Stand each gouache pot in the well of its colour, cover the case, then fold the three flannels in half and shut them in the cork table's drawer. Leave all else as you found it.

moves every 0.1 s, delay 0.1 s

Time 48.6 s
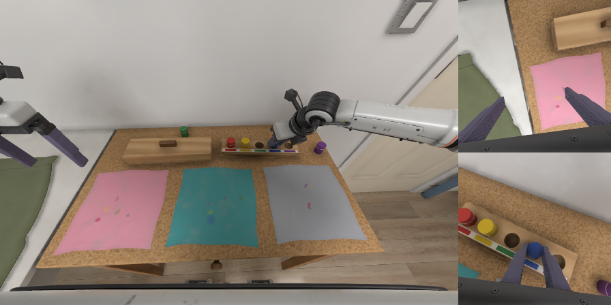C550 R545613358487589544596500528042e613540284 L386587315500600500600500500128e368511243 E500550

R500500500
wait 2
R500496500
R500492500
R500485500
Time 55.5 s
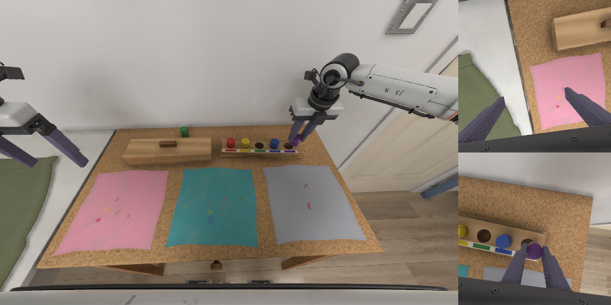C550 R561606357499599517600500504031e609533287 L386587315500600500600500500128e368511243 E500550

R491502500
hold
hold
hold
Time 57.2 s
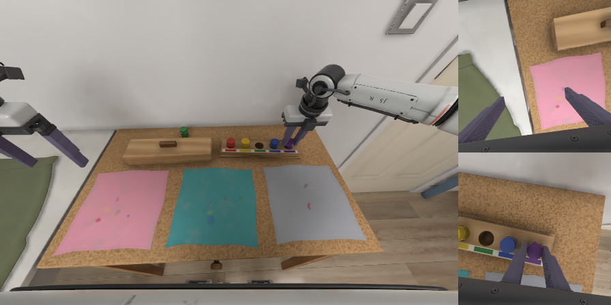C550 R559613357499599517600500504031e608536288 L386587315500600500600500500128e368512243 E500550

R500504500
R500503500
R500503500
R500500500
hold
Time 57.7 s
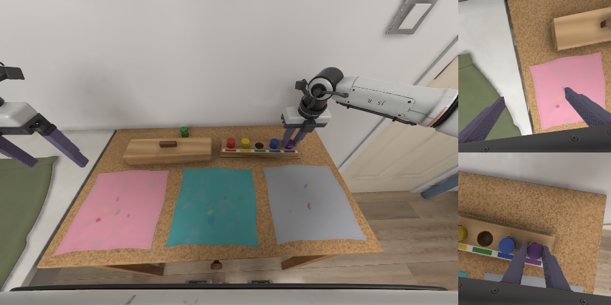C550 R559613357499599517600500504031e608537288 L386587315500600500600500500128e368512243 E500550

hold
hold
hold
hold
R500500500500500500511
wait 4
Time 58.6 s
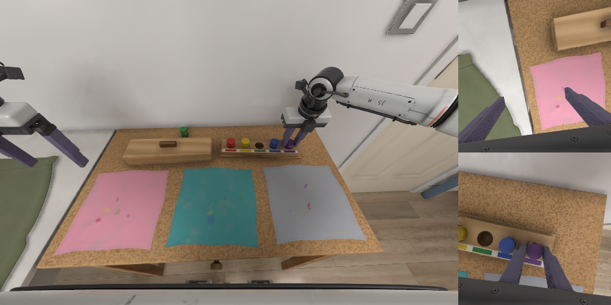C550 R559613357499599517600500504042e608537288 L386587315500600500600500500128e368512243 E500550

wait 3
R500497500
R500493500
R501487500
R501482500501499500500
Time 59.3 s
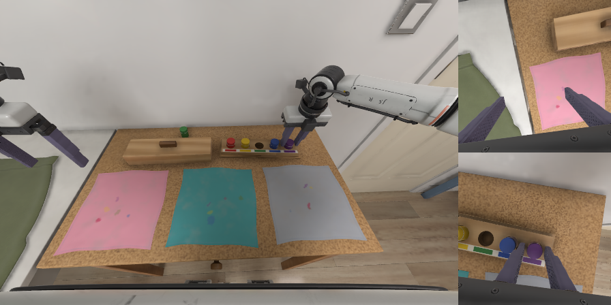C550 R559611357499598517600500504042e608535288 L386587315500600500600500500128e368512243 E500550

R500480499
R500482498500499500500
R502484497500498500500
R505485494500496500500
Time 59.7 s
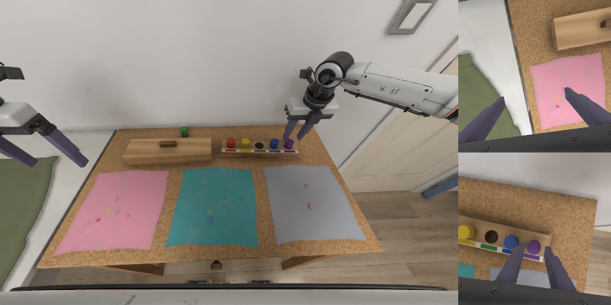C550 R559603356499598518600500506042e610532287 L386587315500600500600500500128e368512243 E500550

R507486491500494500500
R508488488500493500503
R511489485500491500500
R513489482501489500500
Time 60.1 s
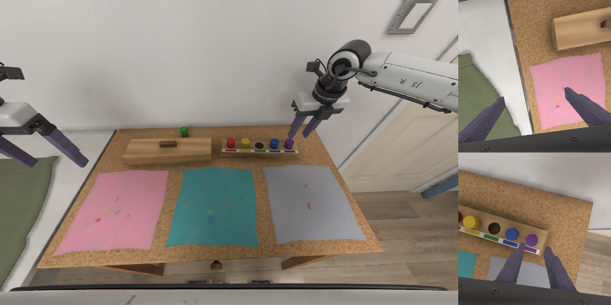C550 R562597352497598518599500516044e615530282 L386587315500600500600500500128e368511243 E500550

R515490479501488500500
R517491477500487500500
R518493474500485500500
R518494474500485500500
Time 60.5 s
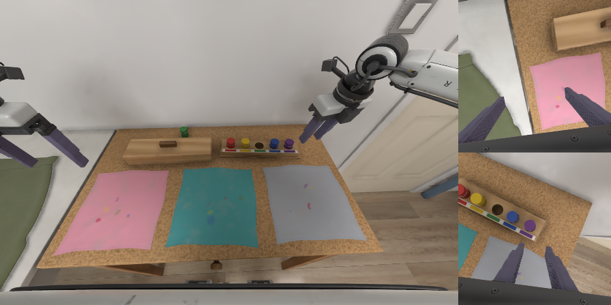C550 R569593342493598519594500534045e624530271 L386587315500600500600500500128e368512243 E500550

R512497484500490500500e511496483
R504499495e503490494
R500500500499500500500e499489500
R503500495499498500503
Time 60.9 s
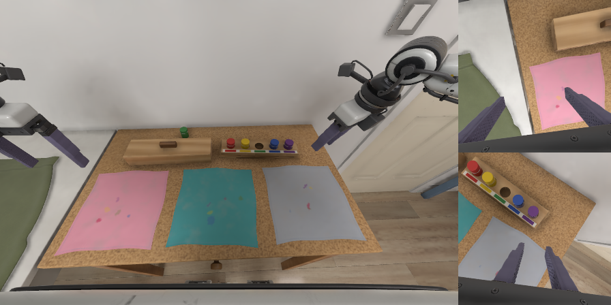C550 R573592337491598518589500546045e627527266 L386587315500600500600500500128e368512243 E500550

R510499487500492501500
R513498479501489500500e512513479
R511498482501493499503e511517481
R506499491e505510491
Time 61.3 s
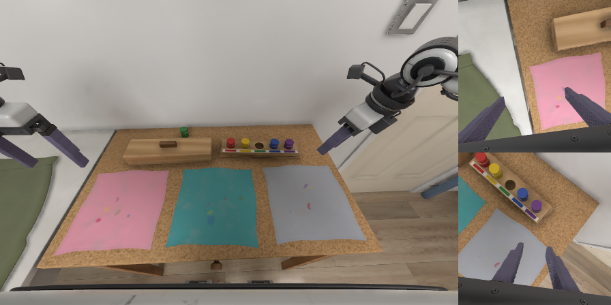C550 R577591330489598518583499555050e631531258 L386587315500600500600500500128e367512243 E500550

hold
hold
hold
hold
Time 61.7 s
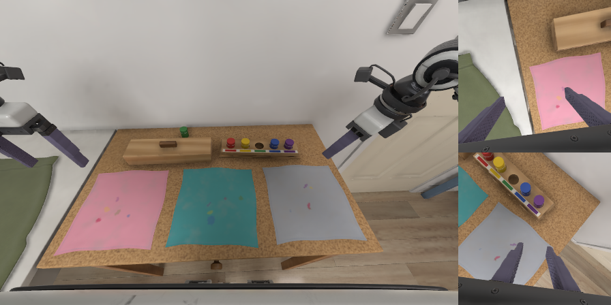C550 R578591329489598518583499556050e632532258 L386587315500600500600500500128e368512243 E500550

hold
L499500500
L498500499501498500500
R500500500500499500500 L496500498501497499500
L495501498501497499500e498503494
L494501498501496498500e498502492
